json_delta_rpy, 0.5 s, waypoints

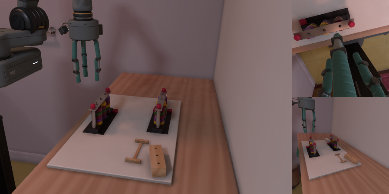R 365 95 213, 1 1 -100, 50 -87 0, 60. Base. Camera 722 -754 504, -15 91 -38, 98 17 3

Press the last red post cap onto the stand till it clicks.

{"done": true}
